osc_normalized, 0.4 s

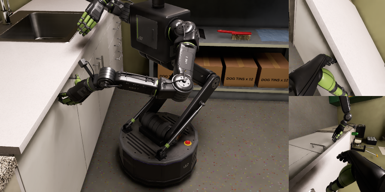R 368 -139 1013, 53 -50 -69, 58 81 -13, 92, tips 15 -7 125, 21 100 125, 4 100 126, -13 101 122, -28 100 105. L 583 59 858, -9 -96 -25, -85 -6 53, 96, tips 15 11 123, 19 -102 125, 4 -105 125, -12 -106 122, -28 -103 103. Camera 1034 1104 1499, -54 -65 -54, -76 64 -1

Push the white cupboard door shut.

[0.006, -0.009, -0.003, 0.000, 0.000, 0.000, -0.93, 0.000, 0.000, 0.000, 0.000, 0.000, 0.000, 0.000, 0.000, 0.000, 0.000, 0.000, 0.000, 0.000, 0.000, 0.000, -0.081, 0.072, 0.001, 0.000, 0.000, 0.000, -1.00, 0.000, 0.000, 0.000, 0.013, -0.009, -0.001, 0.000, 0.000, 0.000, 0.000, 0.000, 0.000, 0.000, 0.000, 0.000]
